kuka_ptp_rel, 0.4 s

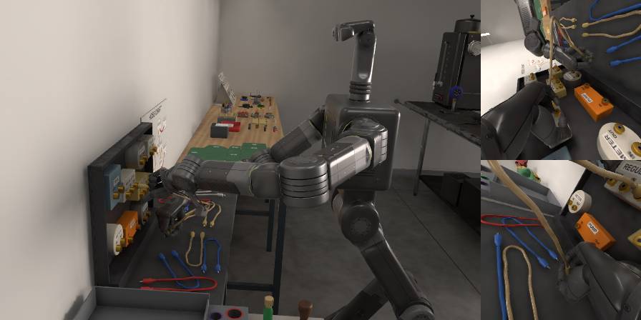R joints 47 0 -46 61 52 -53 -16, 554 101 859, -3 20 -98, 62 77 14, 0, tips 16 41 105, 19 49 108, 7 45 63, -10 43 56, -22 42 51. L joints 85 57 -95 91 -59 23 65, 608 223 1042, 86 -9 -51, 17 98 10, 13, tips 18 -27 106, 17 -67 108, 6 -44 74, -10 -40 66, -21 -39 59. Torso joints 352. Base. Camera 326 1339 1513, 2 -96 -29, -100 -3 4

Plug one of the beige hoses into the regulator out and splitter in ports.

R: PTP_REL {A1 -0.33, A2 -0.73, A3 0.38, A4 -2.96, A5 1.00, A6 1.76, A7 -1.78}
R: SET_thumb({thumb_x 0.3, thumb_y 3.5, thumb_z -2.4})
R: SET_index({index_x 0.9, index_y -3.0, index_z -2.4})
R: SET_middle({middle_x 0.0, middle_y -0.1, middle_z -1.4})
R: SET_little({little_x -0.3, little_y 0.7, little_z -1.1})
L: GRIP(13.6)
